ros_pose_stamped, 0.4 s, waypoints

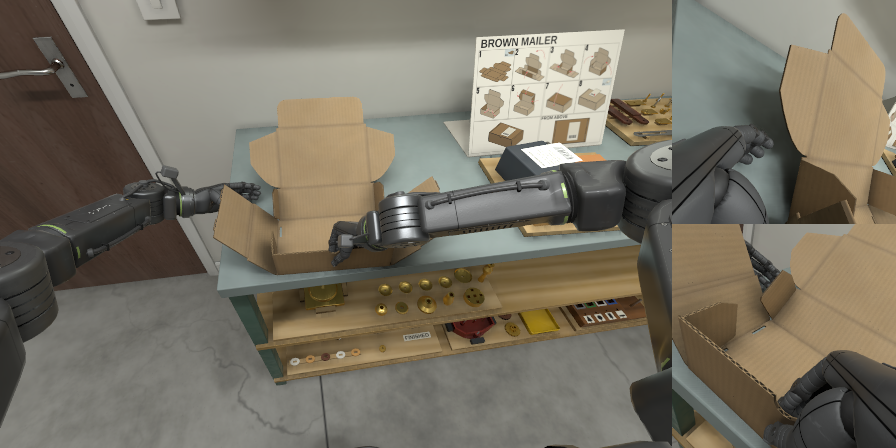R 475 -54 40, -17 35 -92, 97 21 -10, 0, tips 14 34 104, 17 45 105, 3 43 104, -11 40 101, -23 42 92. L 639 112 62, -31 -93 -18, -91 23 36, 81, tips 12 27 93, 18 -105 94, 3 -106 95, -11 -106 92, -25 -101 75. Base. Head -8 49. Camera 130 -10 544, 65 -9 -75, -13 -99 0
right_pose: {position: {x: 0.4753, y: -0.0539, z: 0.0404}, orientation: {x: -0.623, y: -0.757, z: -0.082, w: 0.179}}
right_gripper: {position: 0.0000}
right_thumb: {thumb_x: 0.0139, thumb_y: 0.0342, thumb_z: 0.1036}
right_index: {index_x: 0.0166, index_y: 0.0447, index_z: 0.1049}
right_middle: {middle_x: 0.0031, middle_y: 0.0430, middle_z: 0.1039}
right_ring: {ring_x: -0.0107, ring_y: 0.0398, ring_z: 0.1013}
right_little: {little_x: -0.0229, little_y: 0.0418, little_z: 0.0916}
left_pose: {position: {x: 0.6387, y: 0.1119, z: 0.0625}, orientation: {x: 0.557, y: -0.531, z: 0.272, w: 0.579}}
left_gripper: {position: 0.0806}
left_thumb: {thumb_x: 0.0124, thumb_y: 0.0270, thumb_z: 0.0931}
left_index: {index_x: 0.0182, index_y: -0.1045, index_z: 0.0937}
left_middle: {middle_x: 0.0031, middle_y: -0.1057, middle_z: 0.0952}
left_ring: {ring_x: -0.0107, ring_y: -0.1061, ring_z: 0.0917}
left_little: {little_x: -0.0246, little_y: -0.1011, little_z: 0.0747}
base: {forward: 0.0000, left: 0.0000, turn_left: 0.000}
head: {pan: -0.134, tilt: 0.850}

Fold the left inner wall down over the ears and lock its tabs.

right_pose: {position: {x: 0.4745, y: -0.0549, z: 0.0360}, orientation: {x: -0.624, y: -0.757, z: -0.079, w: 0.180}}
right_thumb: {thumb_x: 0.0149, thumb_y: 0.0652, thumb_z: 0.0856}
right_index: {index_x: 0.0165, index_y: 0.0258, index_z: 0.0952}
right_middle: {middle_x: 0.0040, middle_y: 0.0367, middle_z: 0.1008}
right_ring: {ring_x: -0.0092, ring_y: 0.0363, ring_z: 0.0991}
right_little: {little_x: -0.0230, little_y: 0.0417, little_z: 0.0916}
left_pose: {position: {x: 0.6249, y: 0.0575, z: 0.0728}, orientation: {x: 0.560, y: -0.488, z: 0.267, w: 0.614}}
left_thumb: {thumb_x: 0.0126, thumb_y: 0.0269, thumb_z: 0.0931}
left_index: {index_x: 0.0182, index_y: -0.1046, index_z: 0.0936}
left_middle: {middle_x: 0.0032, middle_y: -0.1054, middle_z: 0.0944}
left_ring: {ring_x: -0.0106, ring_y: -0.1055, ring_z: 0.0922}
left_little: {little_x: -0.0249, little_y: -0.1020, little_z: 0.0737}
